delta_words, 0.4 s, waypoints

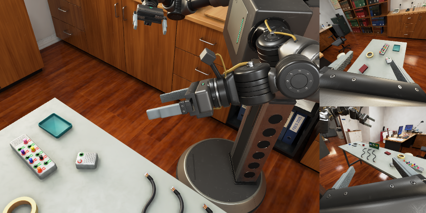R -21 523 1019, 6 18 -98, -97 -21 -10, 110. L 14 422 454, -92 39 8, 25 40 88, 110. Camera 864, 2 68 73, 100 -3 0

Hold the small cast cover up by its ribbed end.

R left 1 L left 75 down 117 away 55 tipaway 7 ccw 6 tipright 9 close 24
